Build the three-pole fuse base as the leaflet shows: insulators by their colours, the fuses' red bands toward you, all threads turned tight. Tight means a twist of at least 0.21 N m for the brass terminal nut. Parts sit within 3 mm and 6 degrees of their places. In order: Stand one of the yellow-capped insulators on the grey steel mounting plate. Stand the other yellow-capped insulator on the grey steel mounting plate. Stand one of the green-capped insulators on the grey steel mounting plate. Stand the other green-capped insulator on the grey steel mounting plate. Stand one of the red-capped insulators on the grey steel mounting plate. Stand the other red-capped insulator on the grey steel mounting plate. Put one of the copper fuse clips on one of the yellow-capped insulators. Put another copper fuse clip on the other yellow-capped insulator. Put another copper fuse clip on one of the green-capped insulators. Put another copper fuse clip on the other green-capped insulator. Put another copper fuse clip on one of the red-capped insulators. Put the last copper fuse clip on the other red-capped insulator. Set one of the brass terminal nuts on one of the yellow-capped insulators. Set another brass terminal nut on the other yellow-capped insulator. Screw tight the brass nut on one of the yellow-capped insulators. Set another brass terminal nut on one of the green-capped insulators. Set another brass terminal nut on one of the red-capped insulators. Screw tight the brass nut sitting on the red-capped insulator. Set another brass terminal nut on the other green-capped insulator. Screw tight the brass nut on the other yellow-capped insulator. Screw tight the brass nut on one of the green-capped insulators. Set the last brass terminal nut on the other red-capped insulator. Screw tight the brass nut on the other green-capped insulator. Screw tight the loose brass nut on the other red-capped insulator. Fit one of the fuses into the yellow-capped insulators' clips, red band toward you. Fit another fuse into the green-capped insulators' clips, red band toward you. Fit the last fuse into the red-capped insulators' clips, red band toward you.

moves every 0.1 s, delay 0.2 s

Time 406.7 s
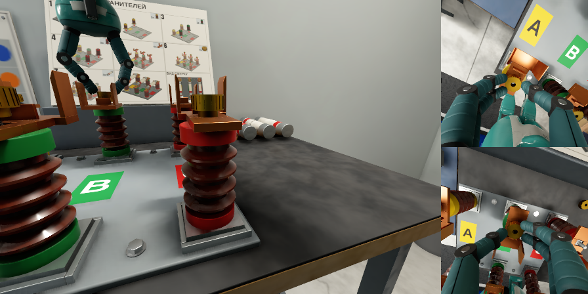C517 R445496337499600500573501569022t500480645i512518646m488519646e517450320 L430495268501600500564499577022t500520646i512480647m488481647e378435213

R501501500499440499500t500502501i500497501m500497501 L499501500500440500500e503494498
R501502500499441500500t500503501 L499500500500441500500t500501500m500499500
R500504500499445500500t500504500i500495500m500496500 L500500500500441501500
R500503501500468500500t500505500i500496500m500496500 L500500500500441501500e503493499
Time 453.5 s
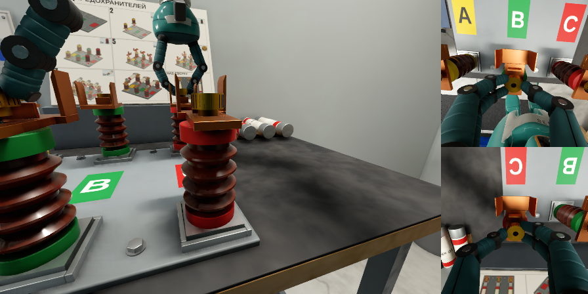C517 R480497348501600500406501465018t500482645i512517646m488517646e551449330 L465496279499600500595501531018t500518645i512483646m488483646e397434247

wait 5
R500503500 L500498500500499500500t500496499i500503499m500503499
R500505500t500506498i500495498m500495498 L500497500500497500500t500499500i500501500m500501500
Rt500502499i500498499m500498499 Lt500501500i500498500m500498500
Rt500499500i500501500m500501500 Lt500503500i500497500m500497500
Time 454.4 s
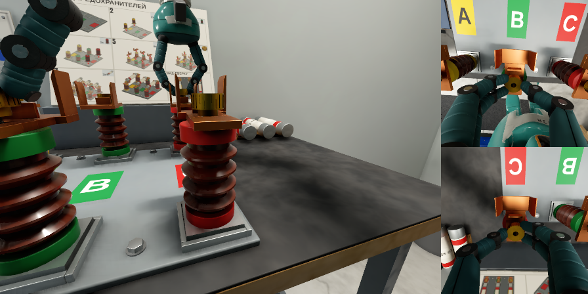C517 R480497348500600500406500465018t500482645i512517646m488517646e551450330 L465496278500600500595501531018t500519645i512483646m488483646e397434247

Rt500498500i500502500m500503500 Li500497500
R500499501500499500500t500497500i500504500m500504500 Lm500498500
R500492500500496500500 L500500500
R500484500500490500500t500498500i500503500m500503500 Li500499500m500498500
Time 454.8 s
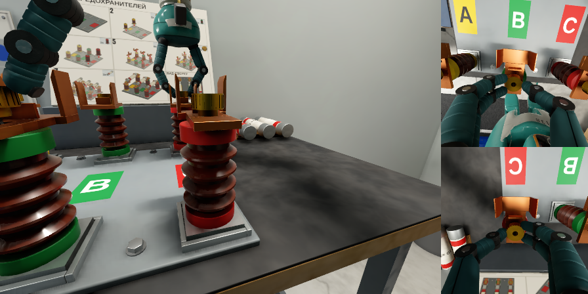C517 R480498348500600500406500465021t500480645i512518646m488518646e551450330 L465495279500600500594500533023t500521645i512481646m488481646e397434247

R500477500500474500500i500503500 Lt500501500i500498500m500498500
R500474499500458500500t500498500m500502500
R500473499500450499500 Lt500501500
R500473500500448499500e495480494 Lt500501500m500499500e500499500
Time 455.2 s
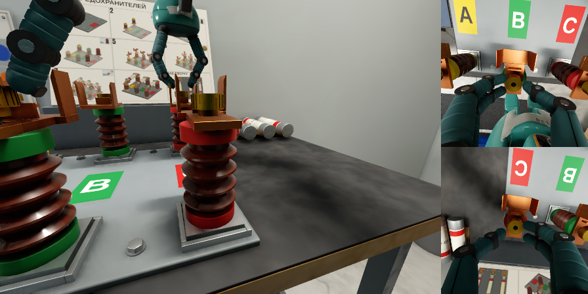C517 R480492348500600500415500447027t500478645i512522646m488522646e551448329 L465495279500600500594501533026t500522645i512479646m488479646e397434247

R500474500500447499500e498477493
R500474499500446499500e496478493
R500477499499446499500e496481493
R500477499499446500500e498482493
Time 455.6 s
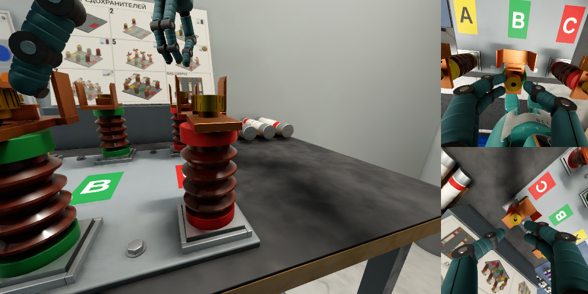C517 R480480348500600501477501403030t500476645i512523646m488523646e549440327 L465495279500600500594501533028t500523645i512478646m488478646e397434247

R500478500500447500500e496482493
R500478500500447500500e496484493
R499477499500446500500e496484492
R500479499500446499500e495483491
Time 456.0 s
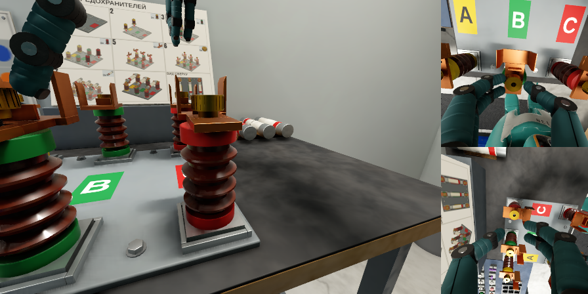C517 R480470348500600500554500416030t500476645i512523646m488523646e548432324 L465495278500600500594501533028t500523645i512478646m488477647e397434247

R500487499500449499500e496490494
R499495499500450500500e499498499
R500508500500449500500
R500518500500448500500
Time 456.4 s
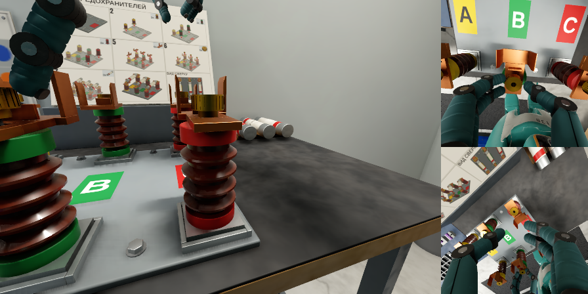C517 R480462348500600500598500479030t500476645i512523646m488523646e546426321 L465495278500600500594501533028t500523645i512478646m488477647e397434247

R500524501500447499500
R500523501500446499500
R500522500499447500500
R500524500499447500500
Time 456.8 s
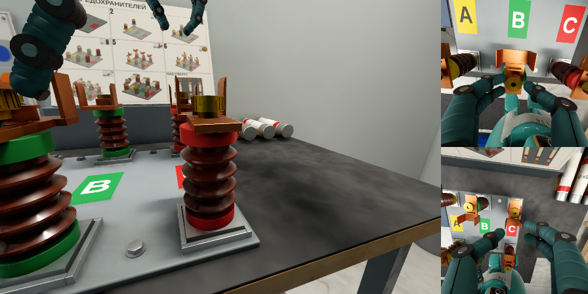C517 R480468348500600500584500555030t500476645i512523646m488523646e547431323 L465495278500600500594501533028t500523645i512478646m488477647e397434247

R500525501500447500500e505513505
R500526500500446500500
R500527500500448499500
R500527500500451499500
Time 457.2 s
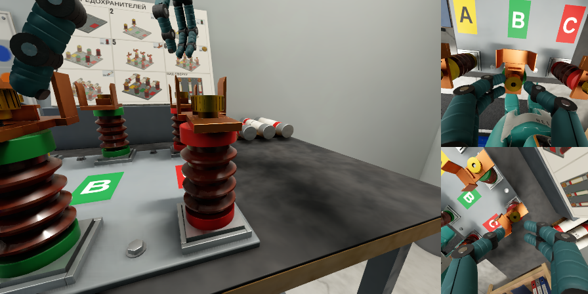C517 R480479348500600500519500598030t500476645i512523646m488523646e549438326 L465495278500600500594501533028t500523645i512478646m488477647e397434247

R499523500500463500500
R500516500500477500500
R500508500500488500500
hold
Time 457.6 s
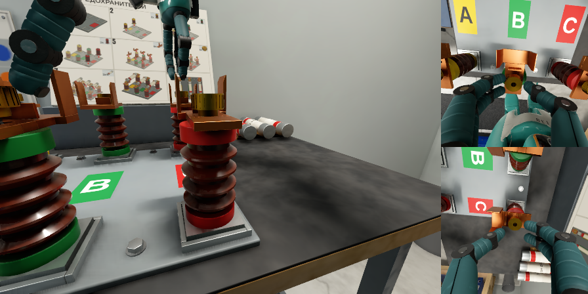C517 R480490348500600500452500588030t500476645i512523646m488523646e550444328 L465495279500600500594500533028t500523645i512478646m488477647e397434247

hold
R500500500
hold
hold
L500501500
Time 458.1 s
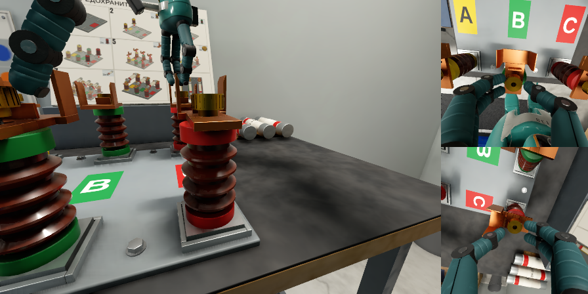C517 R480492348500600500443500582030t500476645i512523646m488523646e551446329 L465495279500600500594501533028t500523645i512478646m488477647e397434247

hold
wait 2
R500505500 L500499500500476500500e501491496
R500510500t500503500i500497500m500497500 L500498501501453500500
R501511500499500500500t500504500i500496500 L500498501501446500500
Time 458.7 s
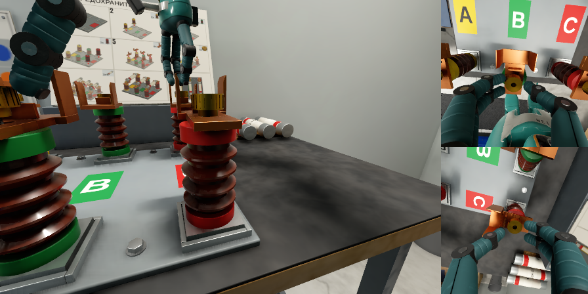C517 R480492348500600500443500582030t500476645i512523646m488523646e551446329 L465495279500600500594501533028t500523645i512478646m488477647e397434247

R501510500m500496500 L499499500500445500500e503487494
R500507500500502500500t500504500i500496500m500496500 L499500500500444500500
R499503500500507500500t500504500i500496500 L500500500500444500500
R499501500500523500500t500499500i500496500m500496500 L500500500500444500500e506485494
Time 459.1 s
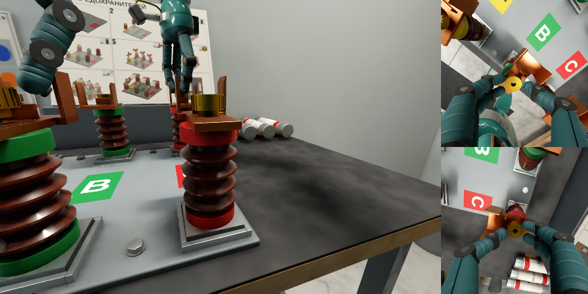C517 R480496348500600499443501582024t500479645i512520646m488520646e551448329 L464495279500600500545500589028t500523645i512478646m488477647e398428245

R500501500500539500500t500501500i500499500m500499500 L499500500500444501500
R500501500500545501500t500505498i500498499m500497499e502494499 L499500500500445501500
R500500499501547501500t500507498i500497499m500496499 L500500499500445501500
R500499500501548500500 L500500499500444500500
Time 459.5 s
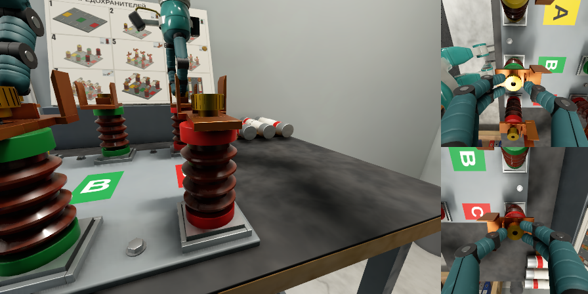C517 R480497348500600499473501596021t500480645i512517646m488519647e551448329 L464495279500600500464500593028t500523645i512478646m488477647e400422242

R500499500500548500500t500507498i500495498m500494498 L500500499500444500500t500497500i500503500m500504500e508486494
R499499500500547501500 L499502500500445501500t500496500i500504500m500505500
R500499500500547501500i500494498 L500504499500449501500
R500499500500547501500 L500503499500469500500t500496500i500504500m500505500
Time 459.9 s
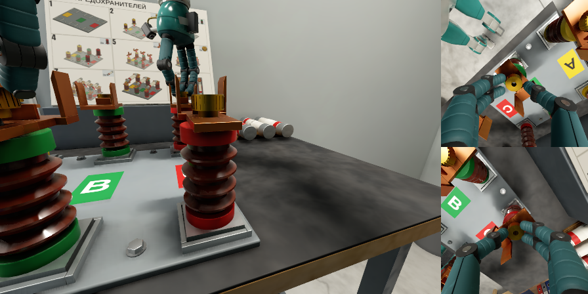C517 R480497347500600500542501591019t500482645i512517646m488519646e551446329 L464495279500600500406500535028t500523645i512478646m488478646e404416240

R500499500500544500500t500505499i500496499m500495499e499494498 L500501500500496500500t500501500i500504500
R500499500500526500500t500502500i500499500m500498500 L500500500500525500500t500497499i500501500m500502499
R500498500500507500500t500499500i500501500m500501500 L500500500500548499500t500493498i500503499m500505498e493511504
Rt500498500i500502500m500502500 L500501501500558499500t500489497i500505498m500506498
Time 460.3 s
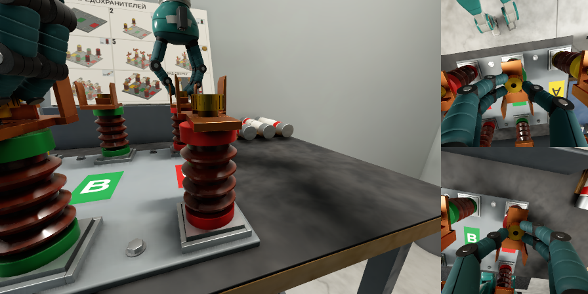C517 R480497348499600500590501543019t500482645i512517646m488518646e552444328 L464496278499600500400499491021t500520646i512482646m488482647e406413239

Rt500497500i500504500m500504500 L500500501500555500500t500491497i500507497
Rt500497500 L500500500500534500500t500491497i500508497m500506498
Rm500501500 L500500500500512500500m500507498
L500500500500502500500
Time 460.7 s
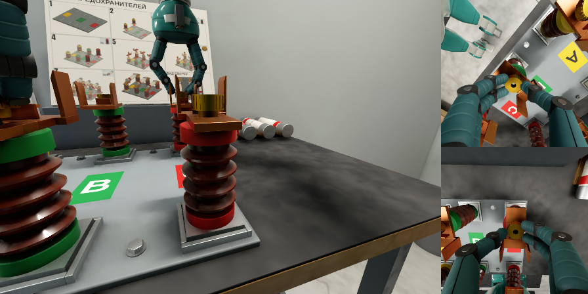C517 R480497348499600500593501537023t500480646i512519646m488520647e552443328 L464496279500600500422499563018t500518645i512482646m488484646e402419241

Ri500501500m500500499
R499499500500495500500t500499500i500501500m500501500 L500500500500504500500
R500498500501475499500m500501500 L500500500500525500500
R500497500501454499500i500501500 L500500500500547499500e495510503
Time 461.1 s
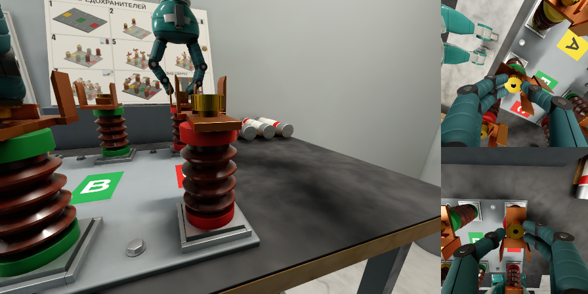C517 R479497348499600500593501537027t500477646i512521647m488522646e552443328 L464496279500600500429500571017t500518645i512483646m488484646e402420242

R500498500500443499500 L501500500500557499500
R501500500500441499500 L501500500500558500500
R501500500499441499500 L500500500500559500500e495513505
R501500500499441499500t500505500i500496500m500496500 L500500500500560499500
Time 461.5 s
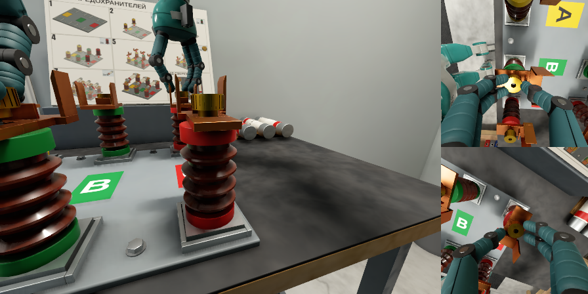C517 R479495348500600500557500582028t500477646i512522647m488522646e551445329 L464496279500600501480500598017t500518645i512483646m488484646e400424243

R501503500500441500500i500495500e501502501 L500500500500559499500
R500505501500446500500t500505500i500495500m500495500 L500500500500558500500
R500503501500467500500t500504500i500495500m500495500 L500500500500559500500e498511505
R500502500500495500500t500503499i500499500m500499500 L500500500500555500500t500494498i500505499m500505499
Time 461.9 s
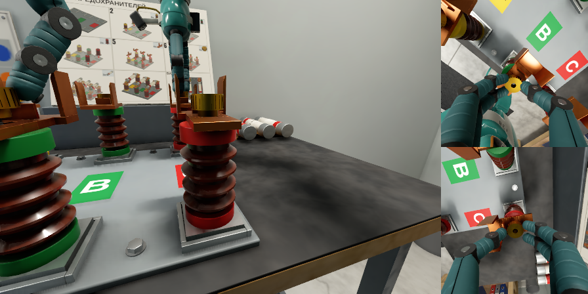C517 R480496348500600500472500596023t500480646i512520647m488520646e551447329 L464496279501600500563499578017t500518645i512483646m488484646e397430245

R500501500500525500500t500507498i500497499m500497499 L500499500500532500500t500498499i500502499m500502499
R499501500500548500500t500510496i500495498m500495498 L500498500500505500500t500501500i500499500m500499500
R499500500500558500500m500494497 L500497501500475500500t500502500i500498500m500498500
R499500501500559501500t500508497m500495498 L500496501500453500500t500503500i500497500m500497500e502486494
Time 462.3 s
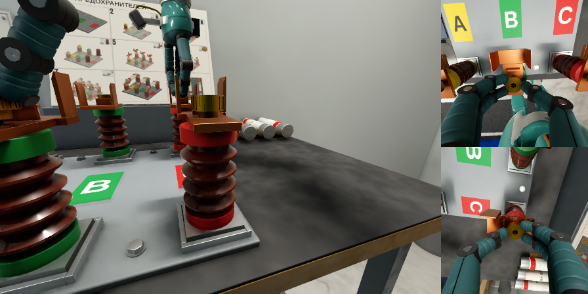C517 R480497348500600500460500592019t500481646i512517647m488518647e552447329 L465496278500600500599500517018t500518645i512483646m488484646e397435247

R499500501501559501500t500508497i500494498m500494498 L500498500500443500500i500497500m500498500e503484493
R499500501501559501500t500507498i500495499m500495499 L500499500500441500500i500498500m500498500
R499500501500560501500e500493499 L499500500500441501500m500498500
R500499501500555500500t500506498i500496499 L499500501500441501500t500501500i500499500m500498500
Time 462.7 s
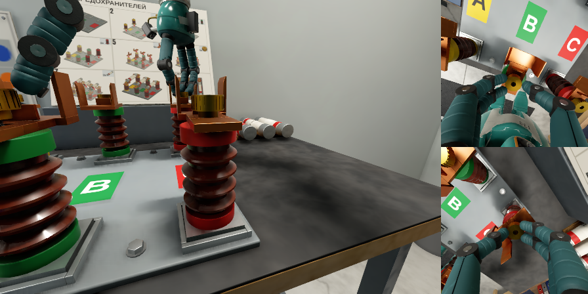C517 R480497348500600500545500589018t500482645i512517646m488518646e551446329 L465495279501600500573500568024t500521645i512480646m488481647e398430245

R500499500500532500500t500502499i500498499m500498499 L500500500500441500500m500498500
R500501500500505500500t500498500i500501500m500501500 L499501500500441500500t500501500e507486494
R500499500500475500500t500497500i500503500m500503500 L499500500500441501500i500499500
R501497499500452499500t500495500i500504500m500504500 L500499499500441501500
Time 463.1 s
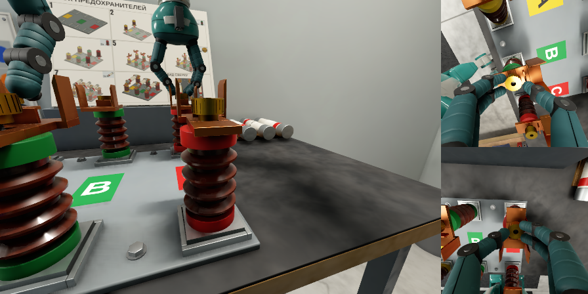C517 R479497348500600500593500537016t500483645i512516646m488517646e551444328 L464496279500600500493500600027t500523645i512478646m488479647e399425243

R500498499500442499500i500504500m500504500e499501499 L500499500500441501500
R500500499499440499500t500496500i500504500m500502500 L499501499500441500500t500496500i500504500m500505500
R501500500499441500500m500501500 L499503499500441500500e509484493
R501500500500441500500t500504500i500496500m500497500 L500504499500445501500t500496500m500505500
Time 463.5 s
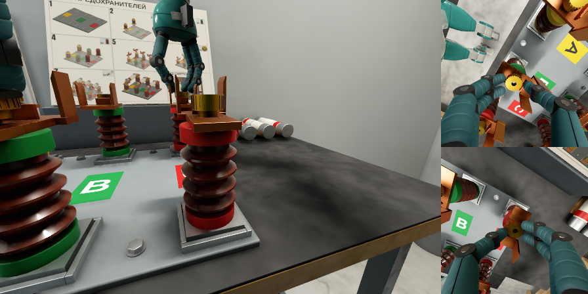C517 R479496348500600500557500582024t500479645i512519646m488521646e551445329 L464495279499600500418499558028t500523645i512478646m488478647e403418241

R501502500500441500500t500504500m500496500 L501502500500468501500t500496500i500504500m500501500
R501505501500445499500 L500501500500495500500t500499500i500501500m500502499
R500503500500467499500t500504500i500496500m500496500 L500501500500525499500t500495498i500502499m500504498
R500501500500495500500t500501500i500499500m500501500 L500500500500548499500t500492497i500504498m500507498
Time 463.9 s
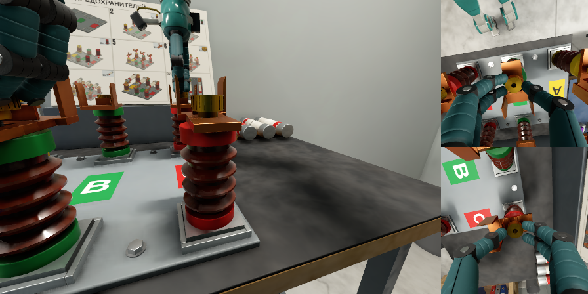C517 R480496348499600500472500596022t500480645i512519646m488520646e552447329 L464496278499600500401499489021t500520645i512482646m488482647e406412239

R499501500500525500500t500504499i500497499m500498499 L500500501500557500500m500506498
R499501500500548500500t500508497i500495498m500495498e499494499 L500500501500559500500t500494498i500503499m500505499e493514506
R499500500500557501500 L500500501500559499500t500494498
R500500500501559501500t500507498i500496499m500496499 L501500501500559499500
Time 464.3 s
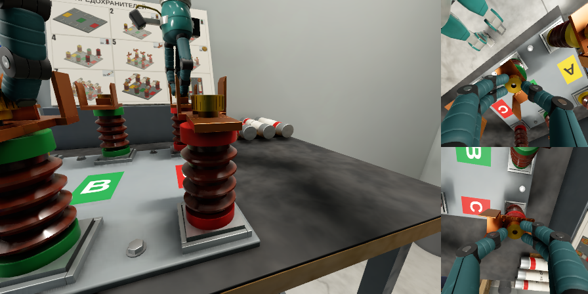C517 R480497348500600500461500592020t500481646i512517647m488518646e551448329 L464496279500600500411499546019t500519645i512483646m488482646e403418241

R500500501501559501500t500506498m500496499 L501500501500559500500e495513506
R500500501500560501500 L501500500500559500500
R500500501500559501500e499495499 L501500500500559499500t500493498i500504499m500507498
R499500500500555500500t500504499i500497499m500497500 L501500500500559499500
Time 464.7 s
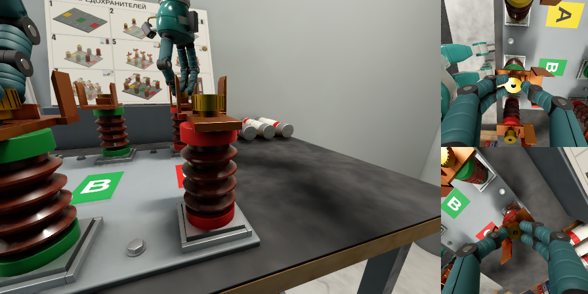C517 R480497348500600501545500589018t500482645i512516646m488518646e552446329 L464496279500600500480500598019t500519645i512483646m488482647e400424243

R499499500500533500500t500501500i500499500m500499500 L501500500500559500500t500492497i500505499
R500499500500505500500t500499500i500501500m500501500 L501500500500559500500m500508498e496512504
R500498499500475500500t500497500i500502500m500502500e501500500 L500500499500559499500t500492497
R501497499500452500500t500496500i500504500m500503500 L500499499500555499500t500494498i500504499m500506498
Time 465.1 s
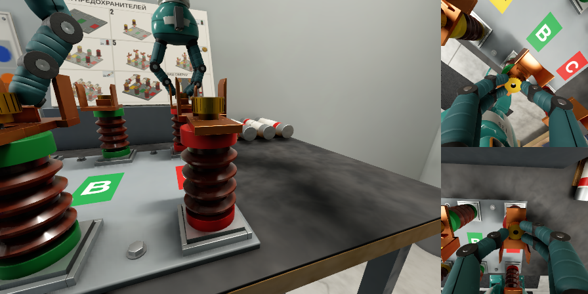C517 R479497348500600500593500537018t500482645i512517646m488518646e551445328 L465497279500600500563500578019t500518645i512483646m488482647e398431246

R500497500500443499500m500503500 L500499500500532500500t500498499i500501499m500502499
R501500500499441499500i500504500m500502500 L500499500500505500500t500501500i500499500m500499500
R501500500499440499500t500498500 L500497500500475500500t500502500i500497500m500497500
R501500500500441500500t500504500i500495500m500496500e501502501 L500495500500453500500t500503500i500496500m500496500e503486494
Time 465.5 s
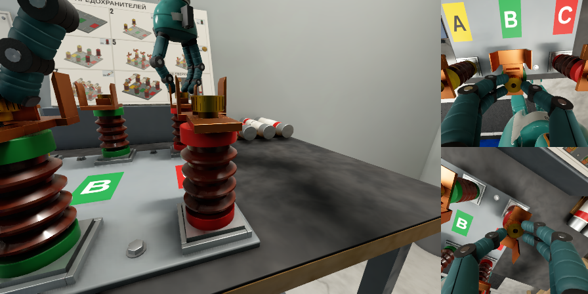C517 R480496348500600501557500582025t500479645i512520647m488521646e551445329 L465496278500600500599500517019t500519645i512483646m488482647e397435247

R500503500500441500500i500495500 L500497501500443501500e504483494
R501504500500445499500m500495500 L500499500500441501500
R500503500500467499500i500499500m500499500 L499500500500441501500t500501500
R500502500500495500500t500502499i500498499m500499499 L499501500500441500500t500501500i500499500e505486494
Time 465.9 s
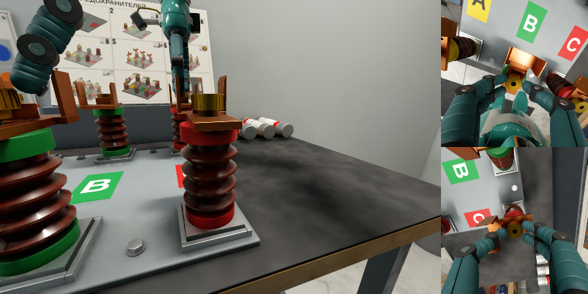C517 R480496348499600500472500596022t500480645i512518647m488519646e552447329 L465495279500600500573500568025t500522645i512480646m488478647e398430245

R500501500500525501500t500505498i500496499m500497499 L499500500500441500500t500501500
R500501500500548501500t500506498 L499500500500440501500
R499500500500557500500t500508498i500495499m500495499 L499500500500441501500e507484494
R499500501500559500500t500506498m500496499 L500500500500441500500
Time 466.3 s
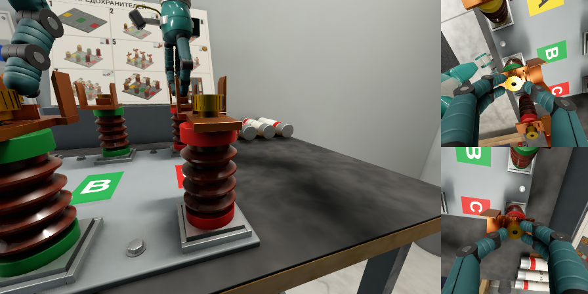C517 R480497348499600500460500592019t500481645i512516646m488518646e552448329 L464495279500600500493500600028t500523645i512478646m488477647e399424243

R499500501500560501500e500493499 L500500500500441500500
R499501501501560501500m500496499 L500501499500441501500t500496500i500503500m500505499
R499501500501560500500 L500502500500441501500m500506499e511483494
R499501500500555500500t500507498i500495498m500495498 L500504500500445500500t500496501i500504501m500506500
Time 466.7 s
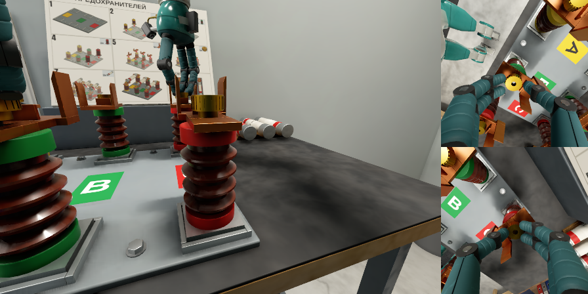C517 R480497348500600500545500589017t500482645i512516646m488517646e551446329 L464495279500600500418500558028t500523645i512478646m488477647e402418241

R500501500500534501500i500494498 L499503500500466500500t500501500i500504500m500505500
R500500500500512501500m500494498 L500502499500488500500i500504500m500499500
Rt500508497i500493497m500493498 Lt500496498i500501499m500502499
Lt500492498i500503499m500504498
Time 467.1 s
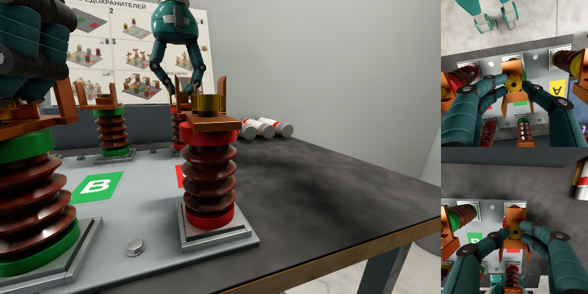C517 R479497348500600500593500536017t500483645i512516646m488517646e551444328 L464496279500600500401500488022t500521646i512482647m488482647e406412239

Rt500506498i500495498m500495499 Lt500490497i500504498m500507498
R500500500500498500500t500502500i500499500m500499500 L500499500500502500500t500493498i500504499m500505498
R500500500500493500500t500499500i500501501m500501500 L500499500500508500500m500506498
R500498500500473499500t500497500i500503501m500502500 L500500500500528500500
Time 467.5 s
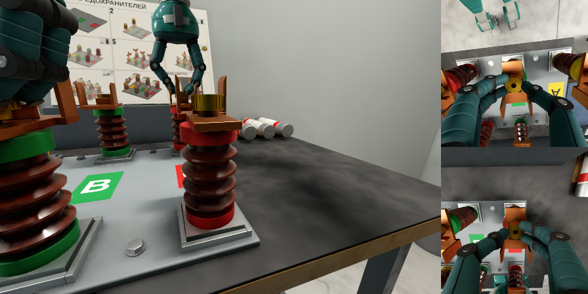C517 R479497348500600500594500534016t500483645i512515646m488517646e551444328 L464496278500600500401500486019t500519645i512483646m488482646e406412239

R500497499500452499500t500496500i500504500m500504500 L500500501500548500500
R500498500500443500500t500496500i500504500m500504500 L500499501500557499500
R501499500500441500500i500504500e501502500 L500499501500559499500e492514505
R501500500500441499500t500498500i500503500 L500500501500558500500
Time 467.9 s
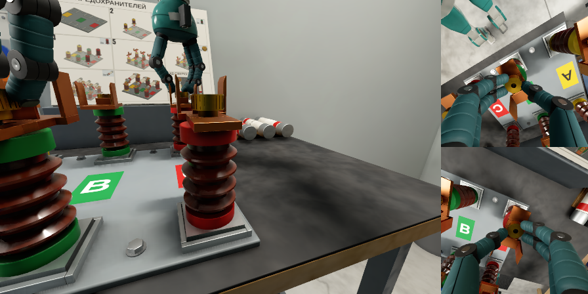C517 R479496348500600500566500575022t500480645i512518647m488520646e551445329 L464496279500600500407500536019t500519645i512483646m488482646e404416240

R501500499500441499500t500503501i500495500m500497501 L501500500500559500500
R500503500499440499500i500495500 L501500500500560499500e494514505
R500505501499445499500t500504500i500495500m500496500 L501500500500559499500
R500503500500467500500t500501500i500499500m500499500 L501500500500559500500
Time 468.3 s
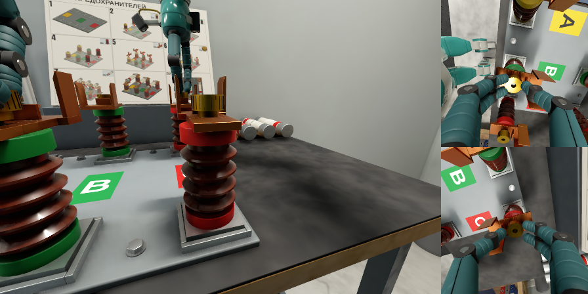C517 R480496348500600500483500599024t500479645i512519647m488521647e551447329 L464496279500600501469499595019t500519645i512483646m488482646e401422243

R500501500500495500500t500504498i500498499m500497499 L500500500500559500500e495513505
R500501500500526500500t500507497i500496498m500495498 L500500499500559500500
R500501500500548500500t500508497i500495498m500494498e500495499 L500500499500559499500
R499500500501557501500t500509497i500494498m500494498 L500499500499558500500
